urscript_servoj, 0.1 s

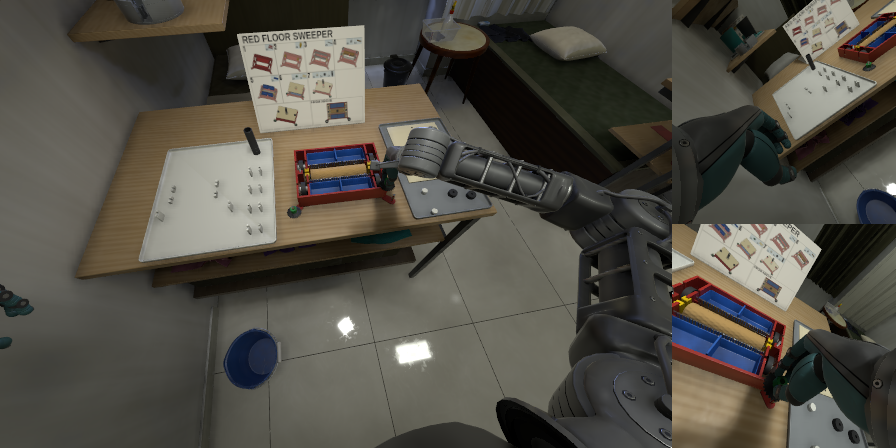R joints 60 68 -59 120 46 -88 75, 527 -332 958, 0 0 -100, 89 -46 0, 11, tips 15 33 124, 24 59 125, 6 60 125, -10 43 56. L joints 15 60 19 121 74 -97 6, 450 407 1080, 1 1 -100, -95 30 -1, 28, tips 15 -25 125, 24 -69 126, 7 -69 126, -10 -40 66. Torso joints 300. Base. Head -25 61. Camera 219 -28 1446, 43 -20 -88, -42 -91 0
servoj([1.0413, 1.1847, -1.0358, 2.0948, 0.8021, -1.5308, 1.3018]) # right
rq_move(225) # right
set_thumb([0.015, 0.033, 0.124]) # right
set_index([0.024, 0.059, 0.125]) # right
set_middle([0.006, 0.060, 0.125]) # right
set_ring([-0.010, 0.043, 0.056]) # right
servoj([0.2626, 1.0548, 0.3369, 2.1155, 1.2856, -1.6885, 0.0974]) # left
rq_move(179) # left
set_thumb([0.015, -0.025, 0.125]) # left
set_index([0.024, -0.069, 0.126]) # left
set_middle([0.007, -0.069, 0.126]) # left
set_ring([-0.010, -0.040, 0.066]) # left
set_torso([0.300])
set_base([0.000, 0.000, 0.0000])
set_head([-0.4340, 1.0711])

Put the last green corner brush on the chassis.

servoj([0.9759, 1.2515, -1.0441, 2.0854, 0.7747, -1.4557, 1.3348]) # right
rq_move(255) # right
set_thumb([0.016, 0.041, 0.122]) # right
set_index([0.023, 0.055, 0.124]) # right
set_middle([0.006, 0.056, 0.123]) # right
servoj([0.2638, 1.0561, 0.3353, 2.1148, 1.2854, -1.6886, 0.0971]) # left
set_thumb([0.015, -0.024, 0.125]) # left
set_head([-0.4315, 1.0711])
